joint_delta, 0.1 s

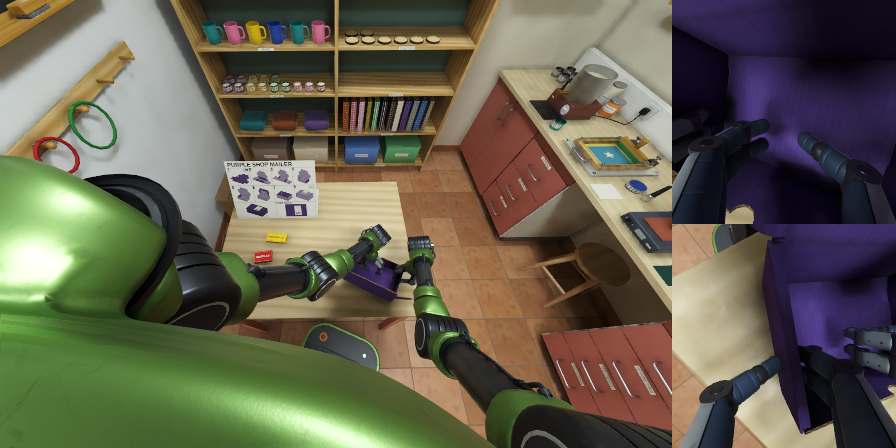R joints -12 16 55 -18 -92 -73, 462 -125 841, -22 31 -93, 15 95 28, 4, tips 0 -10 143, 12 11 145, -12 11 145. L joints -25 22 44 -11 -81 -67, 465 -3 828, -19 -40 -90, -1 91 -41, 30, tips 0 23 144, 12 -24 147, -12 -24 147. Torso joints 823. Base. Camera 92 23 1812, 47 19 -86, 38 -93 0

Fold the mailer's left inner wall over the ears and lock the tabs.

R482521461473498519496t500518491i500485493m500488495 L504509463503530498531t500530503i500501500m500500500 T499 B500500500
